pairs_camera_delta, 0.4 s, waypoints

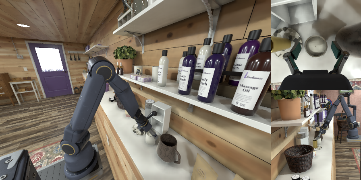R 109 288 610, 47 71 53, 50 28 -82, 90. Camera 540, 0 -95 -32

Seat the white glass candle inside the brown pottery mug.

position x=+0 y=+0 z=+0 grip=-33
